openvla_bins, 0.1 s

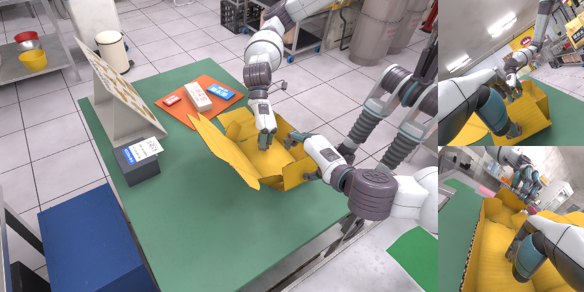R 154 9 970, -2 84 54, 6 54 -84, 0, tips 29 54 100, 28 50 149, 8 54 93. L 235 39 807, -24 24 94, 39 91 -13, 79, tips 21 -8 153, 30 -107 155, 6 -107 154. Base. Camera 731, -1 -69 -72

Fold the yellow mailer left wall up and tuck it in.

128 128 128 128 128 128 1 128 128 128 128 128 128 128 128 128 126 122 128 138 124 131 162 128 128 128 128 128 128 128 128 128 128 128 128
